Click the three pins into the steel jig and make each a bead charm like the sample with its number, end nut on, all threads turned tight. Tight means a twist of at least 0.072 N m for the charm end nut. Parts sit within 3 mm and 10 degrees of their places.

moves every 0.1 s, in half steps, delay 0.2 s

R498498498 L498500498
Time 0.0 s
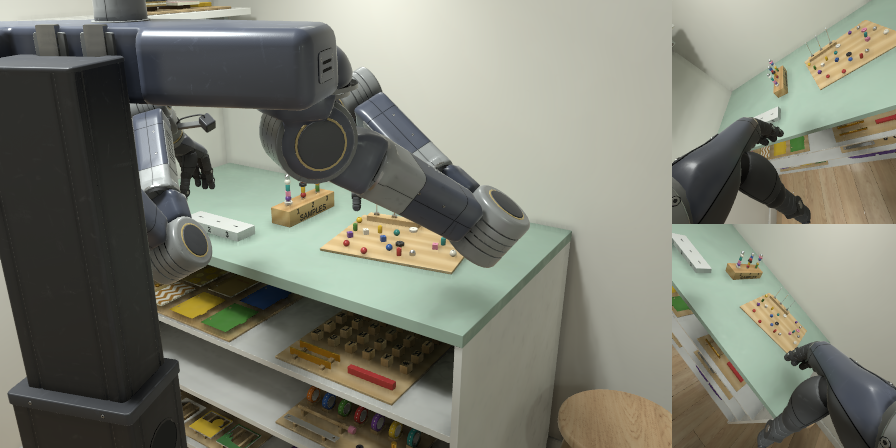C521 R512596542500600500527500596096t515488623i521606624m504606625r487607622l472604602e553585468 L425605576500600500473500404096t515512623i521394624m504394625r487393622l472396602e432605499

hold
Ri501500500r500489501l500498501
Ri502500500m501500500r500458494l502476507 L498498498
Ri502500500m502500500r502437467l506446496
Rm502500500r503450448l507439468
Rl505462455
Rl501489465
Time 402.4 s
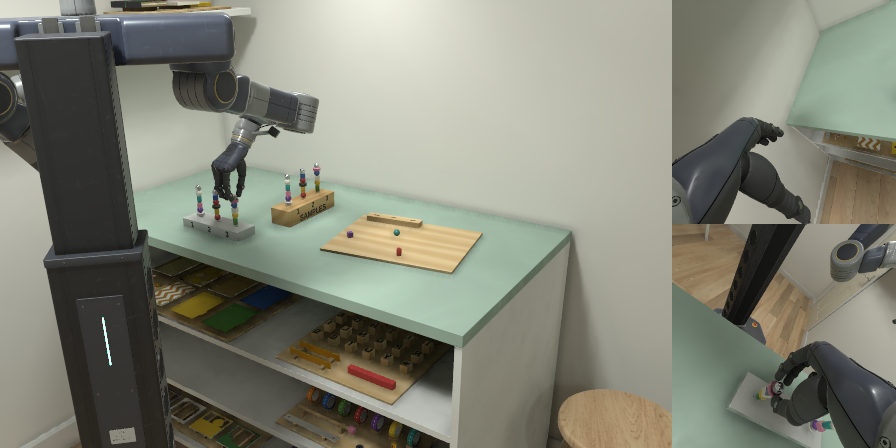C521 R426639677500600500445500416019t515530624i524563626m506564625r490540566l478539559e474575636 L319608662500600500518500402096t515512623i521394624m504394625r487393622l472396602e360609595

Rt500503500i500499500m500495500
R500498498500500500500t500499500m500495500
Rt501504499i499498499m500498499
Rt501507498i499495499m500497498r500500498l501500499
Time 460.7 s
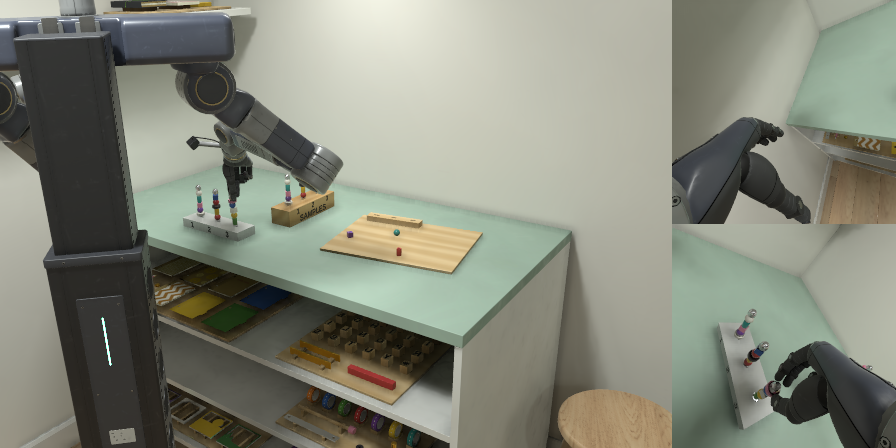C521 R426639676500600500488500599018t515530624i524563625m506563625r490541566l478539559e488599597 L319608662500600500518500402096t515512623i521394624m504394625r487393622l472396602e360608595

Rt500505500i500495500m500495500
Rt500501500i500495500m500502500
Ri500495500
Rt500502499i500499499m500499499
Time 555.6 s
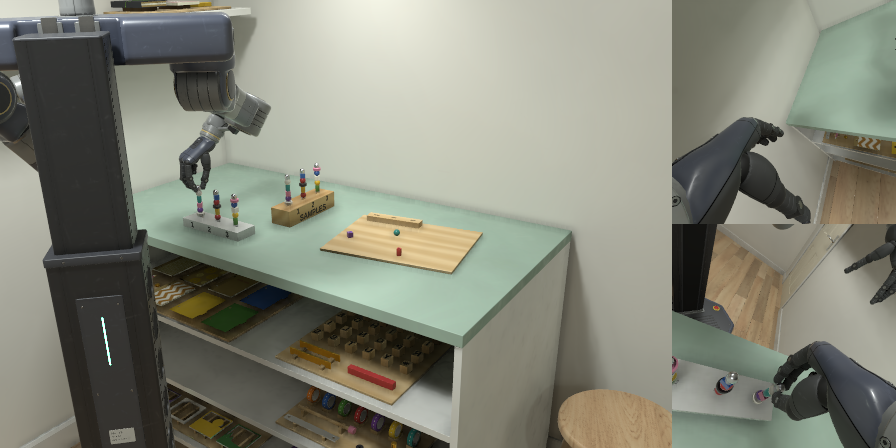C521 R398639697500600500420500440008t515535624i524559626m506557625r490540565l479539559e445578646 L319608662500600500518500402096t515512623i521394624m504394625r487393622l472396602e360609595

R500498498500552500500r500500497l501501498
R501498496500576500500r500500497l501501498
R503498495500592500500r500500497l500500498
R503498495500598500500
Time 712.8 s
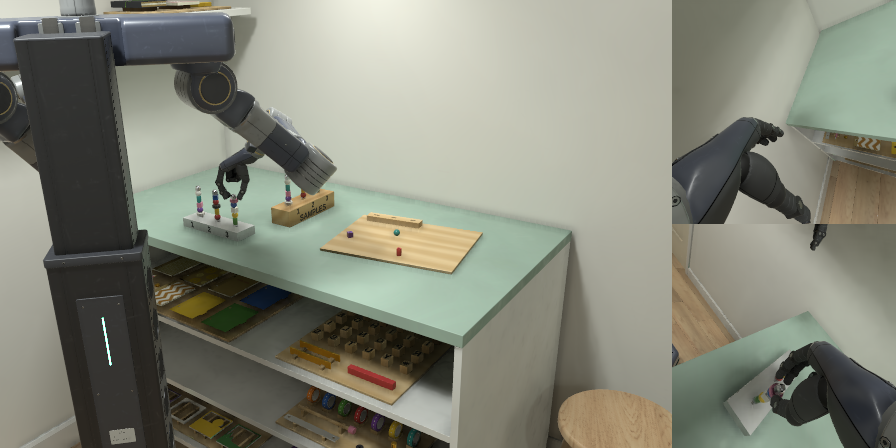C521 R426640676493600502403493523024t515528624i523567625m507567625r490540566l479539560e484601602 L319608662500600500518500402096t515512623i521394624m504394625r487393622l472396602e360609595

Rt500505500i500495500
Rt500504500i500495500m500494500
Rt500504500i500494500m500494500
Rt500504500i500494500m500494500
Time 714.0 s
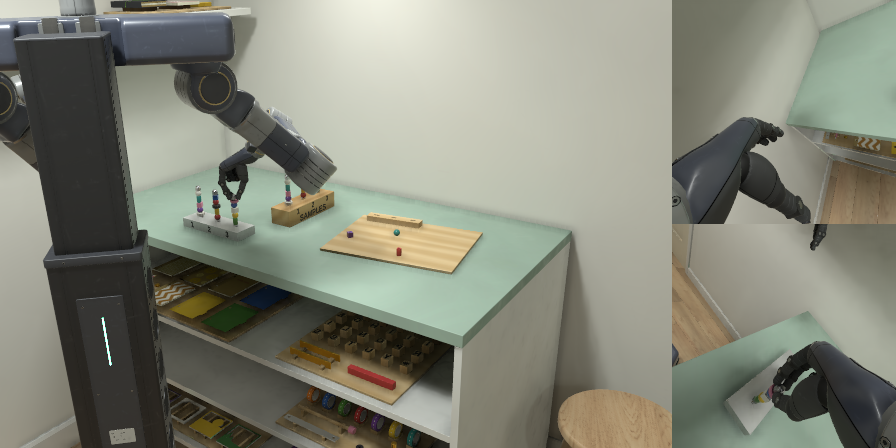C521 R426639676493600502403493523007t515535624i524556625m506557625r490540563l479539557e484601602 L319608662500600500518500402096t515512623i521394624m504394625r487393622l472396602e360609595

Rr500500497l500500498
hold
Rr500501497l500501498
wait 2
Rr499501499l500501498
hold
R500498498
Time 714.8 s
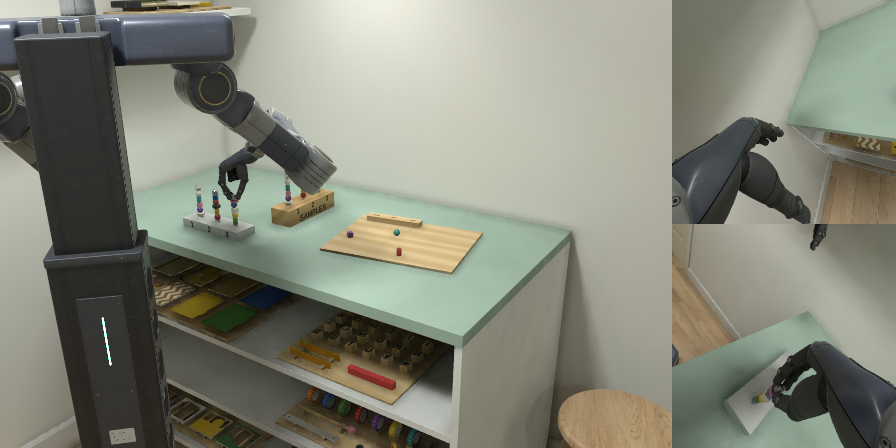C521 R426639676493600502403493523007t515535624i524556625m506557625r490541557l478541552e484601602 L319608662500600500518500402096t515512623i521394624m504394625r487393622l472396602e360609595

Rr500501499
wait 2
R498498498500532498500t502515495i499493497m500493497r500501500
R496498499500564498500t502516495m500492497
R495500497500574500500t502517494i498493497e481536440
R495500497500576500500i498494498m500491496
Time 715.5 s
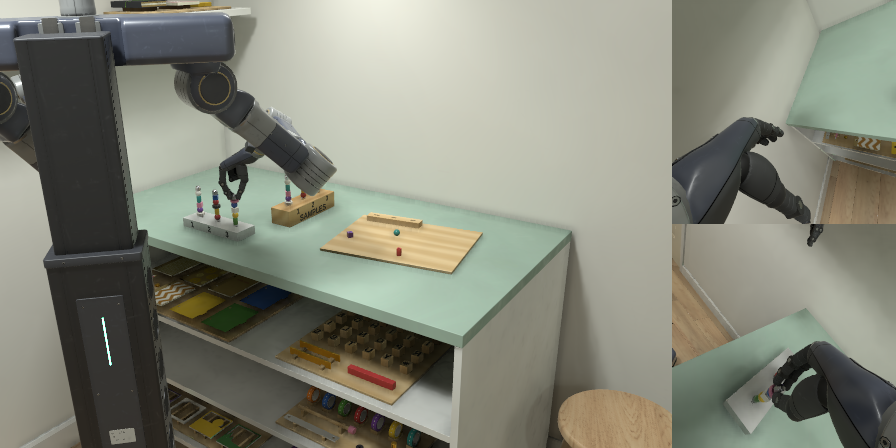C521 R427639677494600502406494532006t515535624i524555625m506557625r490542556l478541551e484602600 L319608662500600500518500402096t515512623i521394624m504394625r487393622l472396602e360609595

R495498497500576500500t504517494r500500499
R498498498502570500500t506519493m499489495
R500498500502544500500t507521492i498493497m499487494
R500498500500516500500t507519493i499496498l500501500
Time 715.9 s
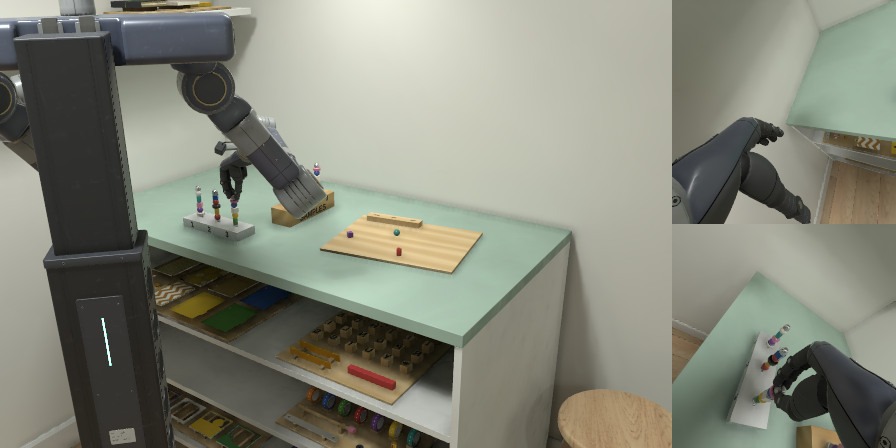C521 R426639676496600505438494579006t512535624i523554624m507558626r490543556l478541551e477611587 L319608662500600500518500402096t515512623i521394624m504394625r487393622l472396602e360608595

Rt507516494i499497499m499487494
Rt508519493m498486494
Rt505515495m498489495
Rt497504499i500499500m500496499
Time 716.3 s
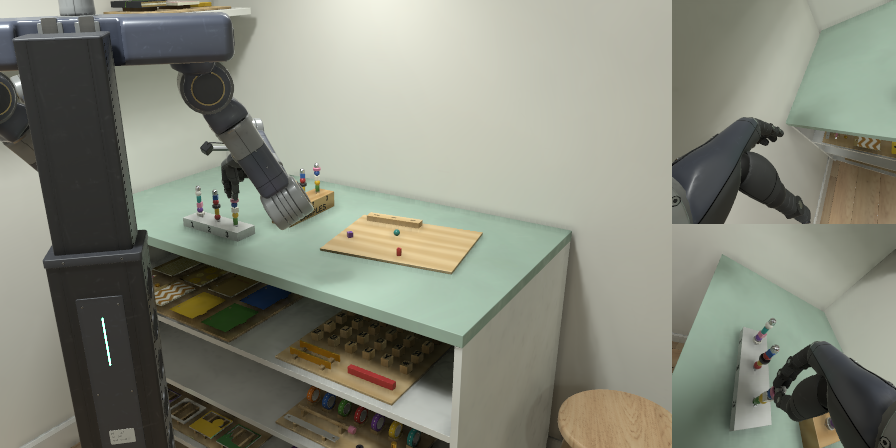C521 R426639677497600506455493589005t513536624i523552624m508559626r490543556l478542550e471615584 L319608662500600500518500402096t515512623i521394624m504394625r487393622l472396602e360608595

Rt492493501i501502500m501503501
Rt493490502i500502500m501508502
Rt494490501i500503499m501508501
Rt496492501i500505500m501506500
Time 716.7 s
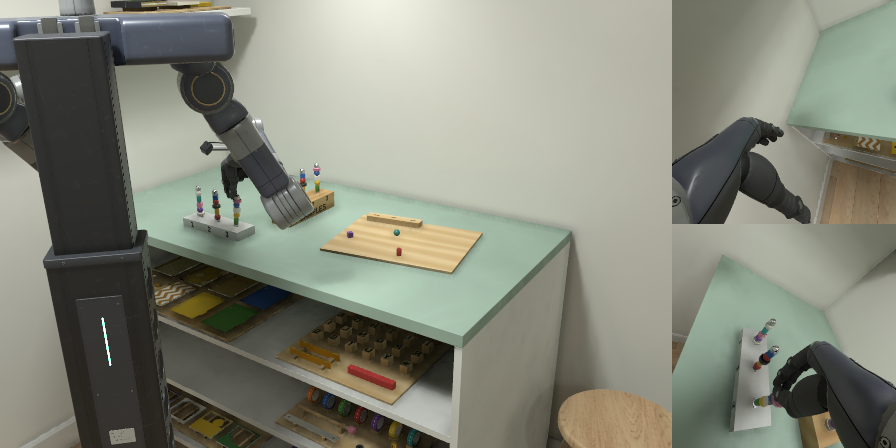C521 R425639677497600506455493589000t518541622i523553624m507555625r490543556l478542551e471615584 L319608662500600500518500402096t515512623i521394624m504394625r487393622l472396602e360608595

hold
Rt497497500m500502500
hold
Rt500501500i500501500r500499501l500499501
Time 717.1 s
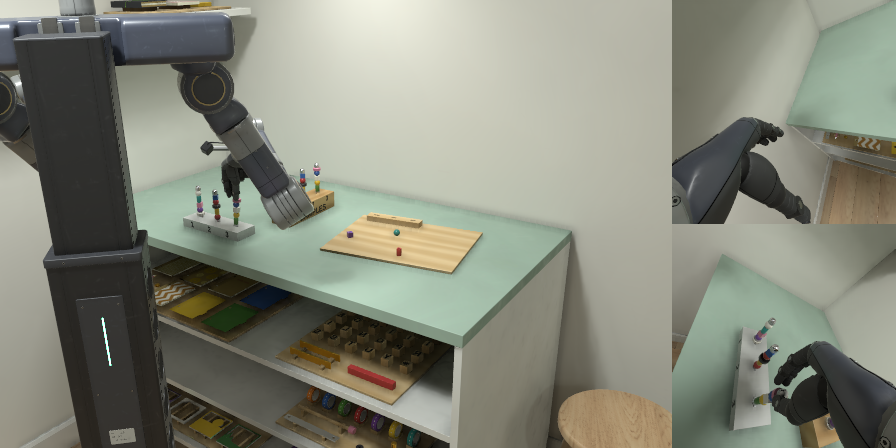C521 R426639677497600506455493589016t513530624i523557624m508564626r490543556l478542551e472615584 L319608662500600500518500402096t515512623i521394624m504394625r487393622l472396602e360608595

Rt502501501i500503501m499500500r500498504l500500503
Rt503501500i500504501m499499499r500499504l500499504
Rr500499503
R500498498500496500500t501499500i501503501m499501500r500500502l501497504
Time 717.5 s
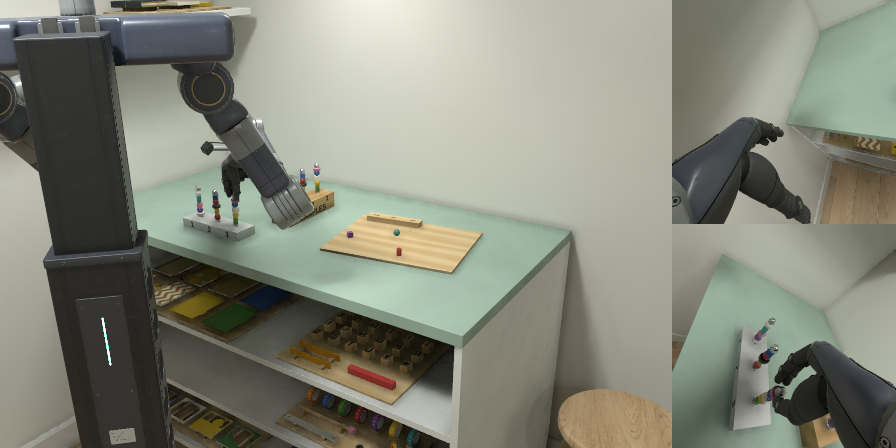C521 R426639677497600506455493589017t513530624i523560625m507565626r490541558l478542552e472615584 L319608662500600500518500402096t515512623i521394624m504394625r487393622l472396602e360608595

R500500498500468498500r500500502
R502500498500438498500t501499500i500502500r500500502l501499503
R504498499500426500500i500501500r500500502
R504498501500424502500r500500502l500500502
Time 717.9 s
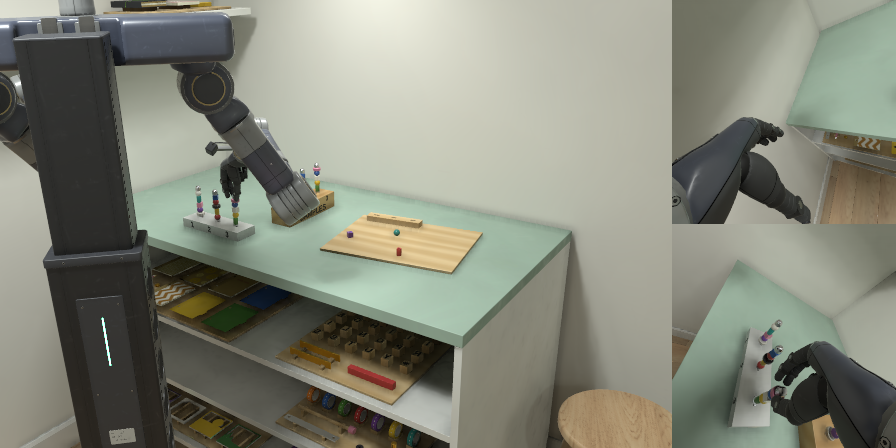C521 R426640676497600505440494580020t514529624i524563626m506565626r490541561l478539557e475613586 L319608662500600500518500402096t515512623i521394624m504394625r487393622l472396602e360608595

R502496502500424502500r500500502
R500496500500430502500r500500502
R498496500500456502500r500500502
hold
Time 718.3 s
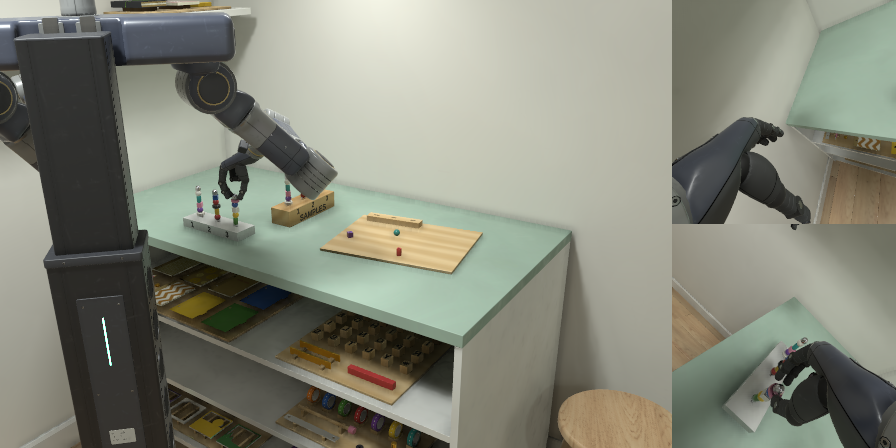C521 R427639677494600502406494535021t515529624i524564626m506565626r490541564l478539559e484602598 L319608662500600500518500402096t515512623i521394624m504394625r487393622l472396602e360608595

Rr500499501
Rt500503501i500495500m500495500
Ri500494500m500494500
Rt500504500i500494499m500494499
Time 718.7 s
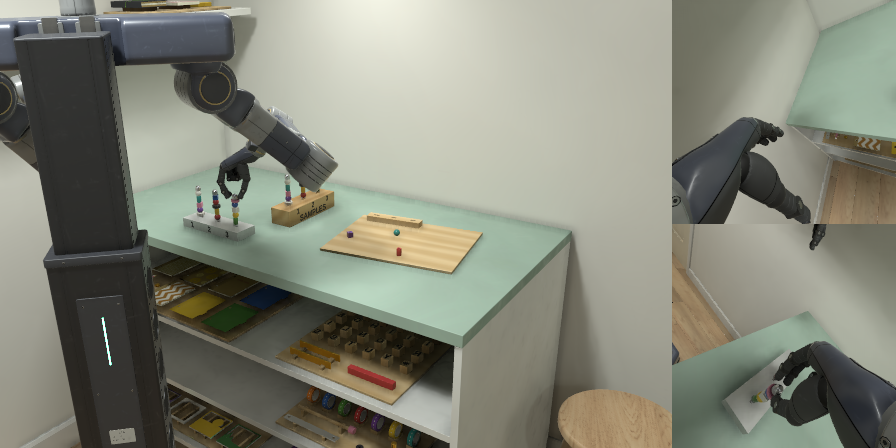C521 R427639677493600502403493523020t515529624i524564626m506565626r490540566l478539559e485599603 L319608662500600500518500402096t515512623i521394624m504394625r487393622l472396602e360608595

Rt500506500i500494500m500494500
Rt500506500i500495500m500494500
Rt500500499i499500500m500495500
Rt500505499i499496499m500498499
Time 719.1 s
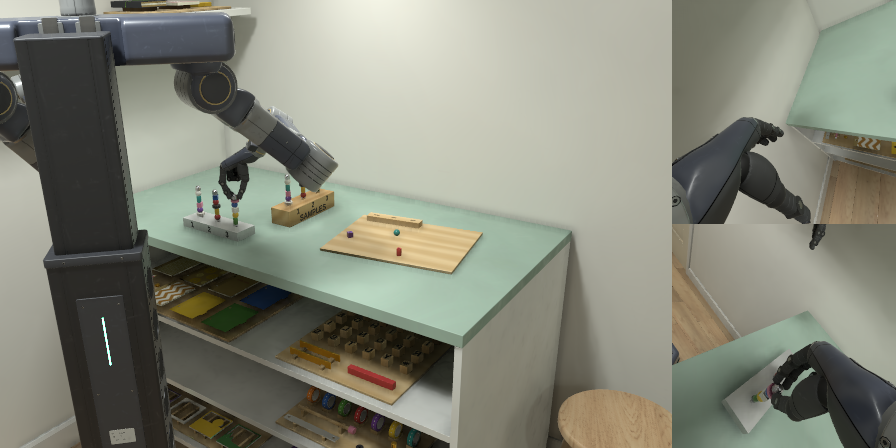C521 R427639677493600501403493523009t515533625i524558626m506557626r490540566l478539559e485599603 L319608662500600500518500402096t515512623i521394624m504394625r487393622l472396602e360608595

Rt501511497i499494498m500497498r500500499l501500499
Rt501516495i499492497m500495496r500500497l501501497
Ri498492497
Rt501515495i498491497m499495498r500500497l501500497
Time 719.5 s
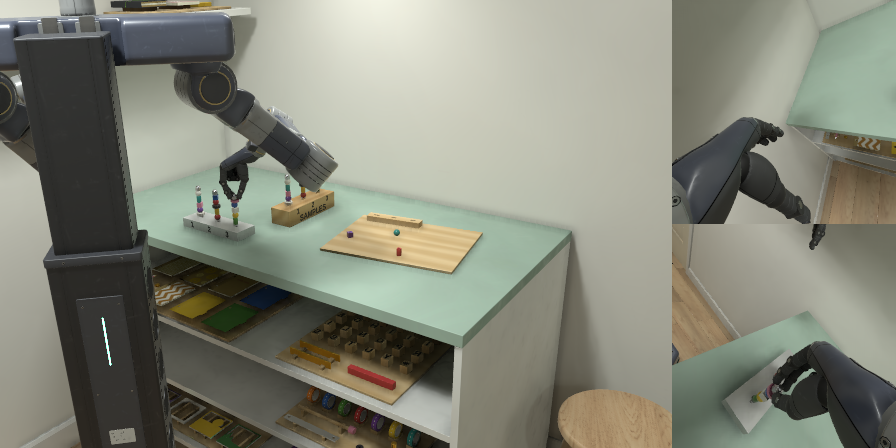C521 R427639677493600502403493523007t515534625i524557626m506555625r490540565l479539559e485599603 L319608662500600500518500402096t515512623i521394624m504394625r487393622l472396602e360608595

Ri498490497r500500497l500500498
Rt502514496l500500498
Ri497489496r500500497l500500498
Rt502515495l500501498
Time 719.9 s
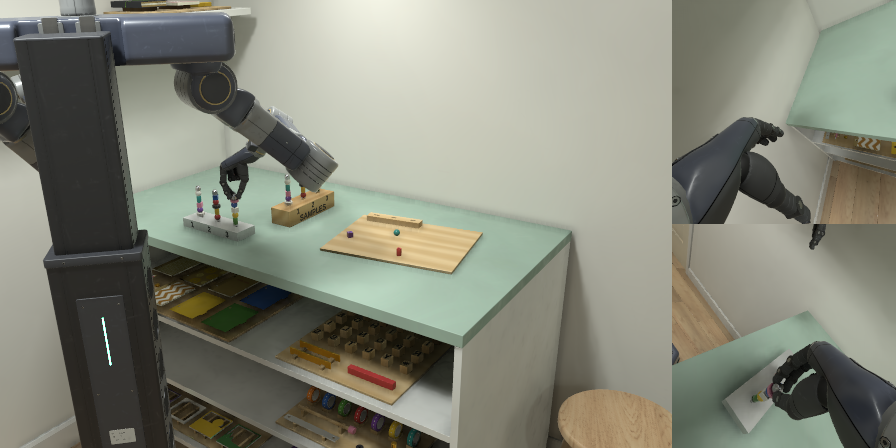C521 R427639677493600501403493523005t515536624i525558626m506554625r490540561l479539555e485600603 L319608662500600500518500402096t515512623i521394624m504394625r487393622l472396602e360608595

Rr500501497l500501498
Rl500501498
Rt502512496i498491497m500497498
Rt501504499i499497499m500499500r500500501l500500501
Rt500499500i500501500m500501500r500499501
Rt500498500i500502500m500502500r500499501
Rt500497500i500503500m500503500
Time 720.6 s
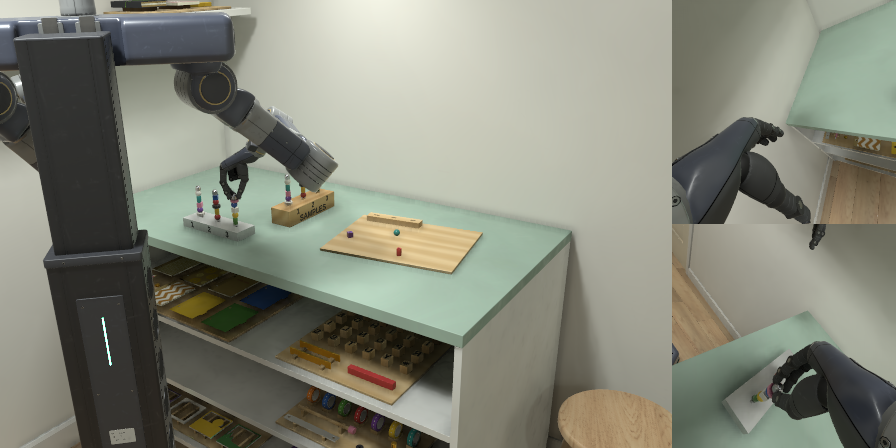C521 R427639677493600502403493523006t515535625i525558626m506554625r491541558l478541552e485600603 L319608662500600500518500402096t515512623i521394624m504394625r487393622l472396602e360608595

Rt500496500i500504500m500504500
Rt500495500i499506499m500508500r500500502l501499502
Rt500497499i499504499l500499504
Ri499501499m501505500r499501504
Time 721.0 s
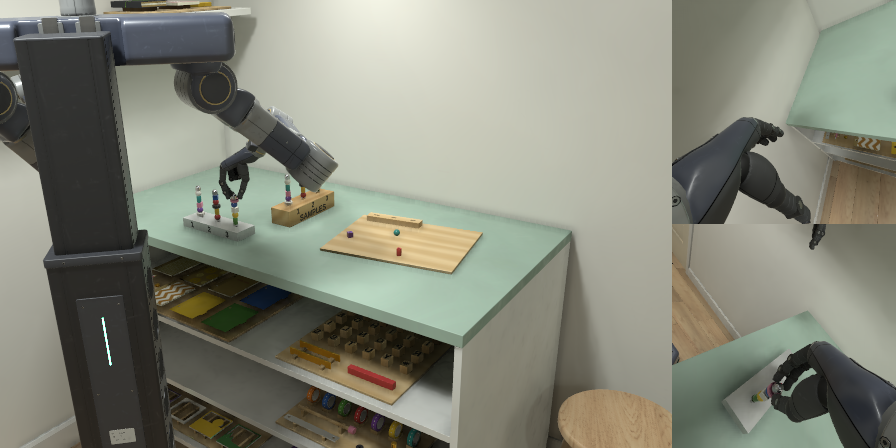C521 R427639677493600502403493523014t515531625i525562626m506558625r491540559l478540553e485599603 L319608662500600500518500402096t515512623i521394624m504394625r487393622l472396602e360608595

Rr499500504l500500503
Rr500501503
R499498494r500500502l500500502
Rt500503500i500497500m500497500r500500502l501499502
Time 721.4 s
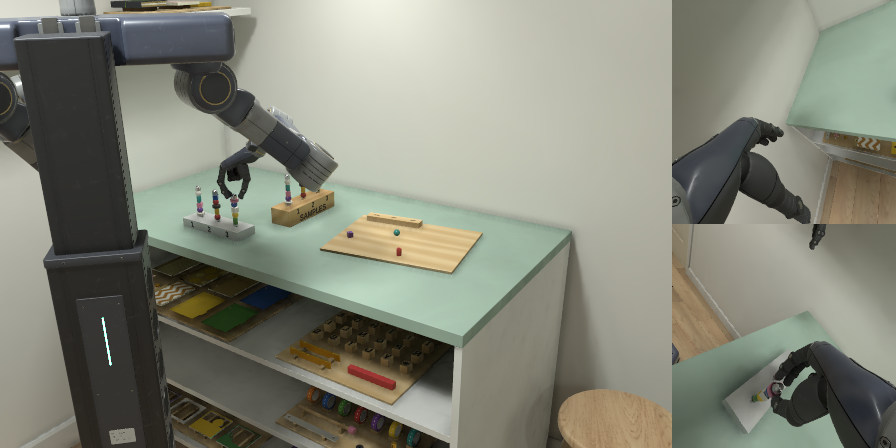C521 R427639677493600502403493523020t515529624i523564625m506564625r490540563l478540557e485599603 L319608662500600500518500402096t515512623i521394624m504394625r487393622l472396602e360608595

R497500494i500496500m500496500
Ri500496500
Rt500503500i500495500m500496500
Ri500496500m500496500
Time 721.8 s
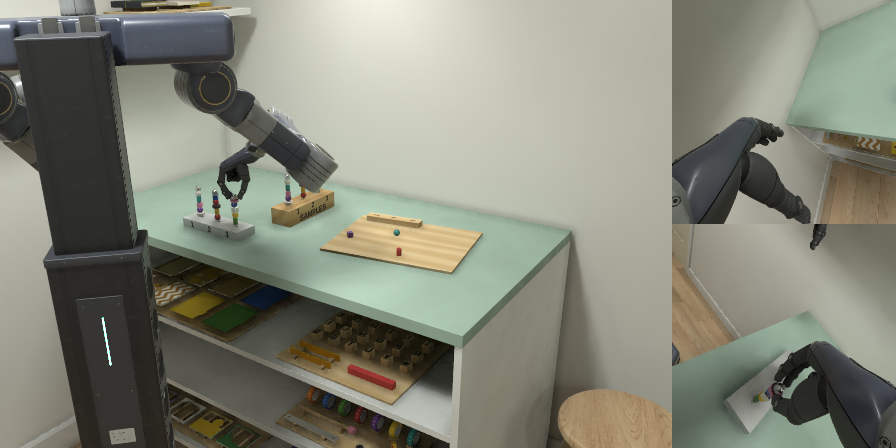C521 R427639677493600502403493523015t515532624i523561625m506561625r490540566l479539560e485600603 L319608662500600500518500402096t515512623i521394624m504394625r487393622l472396602e360608595

Rt500503500i500495500m500496500
R500498498t500499500i500499500m499500500
Rt501505499i500498499m500498499l500501499
Rt501510497i499496498m500496498r500500497l500500498
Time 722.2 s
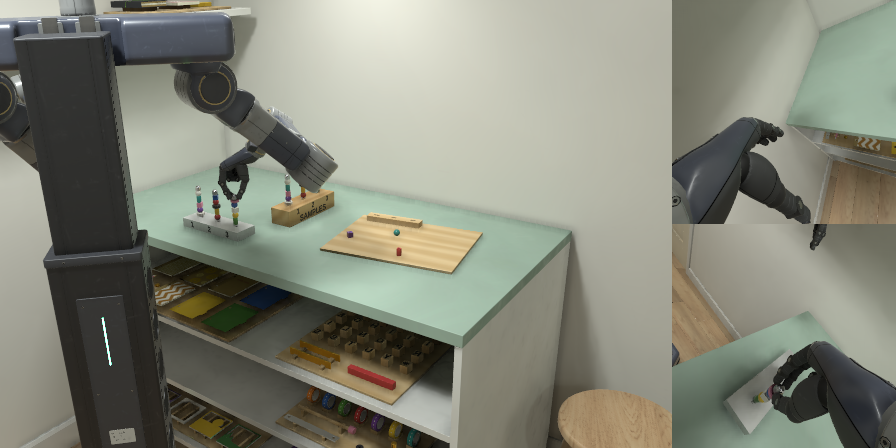C521 R427639677493600502403493523010t515533624i524557626m507558625r490540566l479539560e485600602 L319608662500600500518500402096t515512623i521394624m504394625r487393622l472396602e360608595

Rt501509497l501500497
Rt501506498i499497499m500497499r500500497l501500497
Rt501507498i499496498r500500497
Rr500500497l500500497
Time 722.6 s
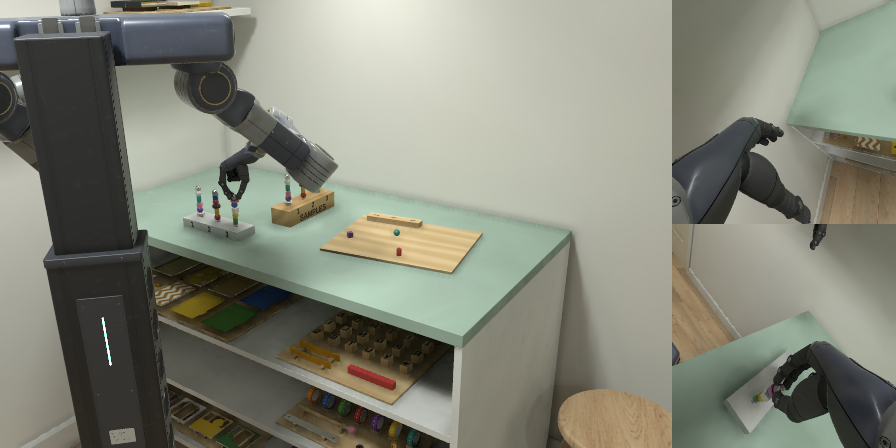C521 R427639677493600501403493523008t515535623i524557625m507558625r490540563l479539557e485600602 L319608662500600500518500402096t515512623i521394624m504394625r487393622l472396602e360608595

Rm499497498r500500497
Ri499496499r500501497l500500498
Rr500501497l500501498
hold
R498498498500504500500t501509497i499494498m500496498r500501498
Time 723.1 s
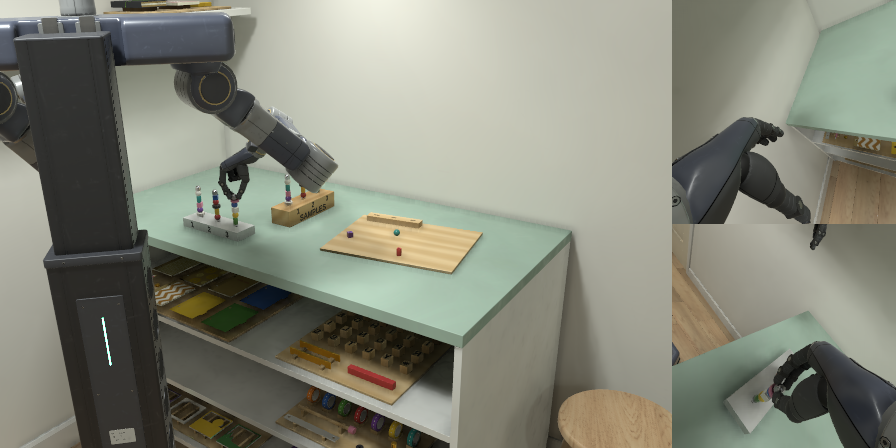C521 R427639677493600502403493523008t515535623i524557625m506558624r490540559l479539554e485600602 L319608662500600500518500402096t515512623i521394624m504394625r487393622l472396602e360608595

R497498496500532498500t501512496i499493498m500494498l500501499e500510474
R495498497500562498500t501513496r499501499
R495498495502574500500t502513496r499501499l500501499
R495498495502576500500t503515495i498492497m500493497r500502499l500501499
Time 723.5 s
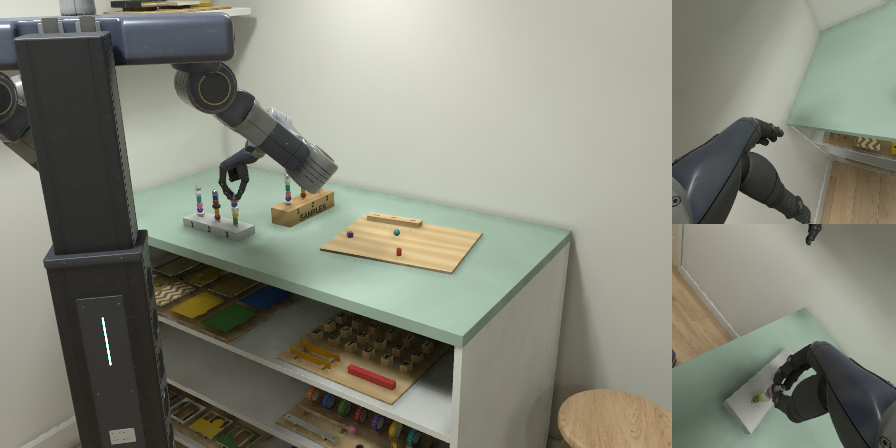C521 R427640677494600502406494533007t515535623i524557625m506557624r490541557l479540552e485601600 L319608662500600500518500402096t515512623i521394624m504394625r487393622l472396602e360608595

R495498497500576500500t504512496i498494498m500493497
R496498501500570500500t505512496
R498496500502544500500t507515495i498494497m500491496
Rt507517494i498492497
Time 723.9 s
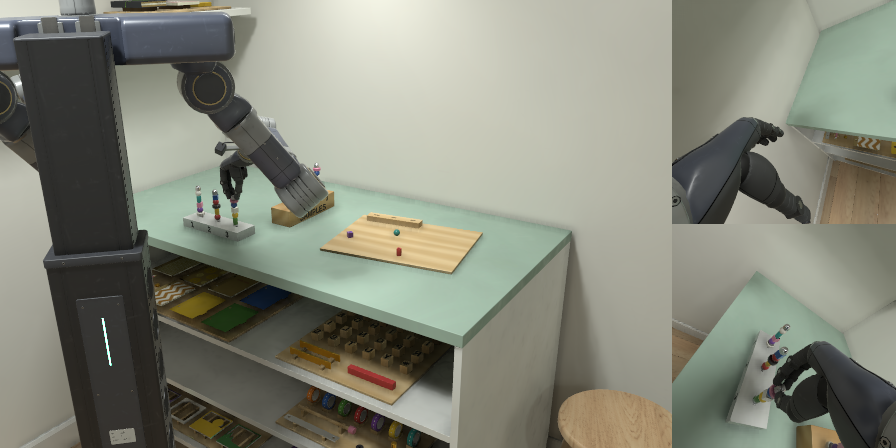C521 R426640676496600505439494579006t512536623i524555625m506558625r490543556l478542551e478610587 L319608662500600500518500402096t515512623i521394624m504394625r487393622l472396602e360608595

R502498498t506513496i499495498m499492496
Rt507515495i499494498m499491496
Rt507517494i498493497m499490495
Rt505513496i498494498m500492497
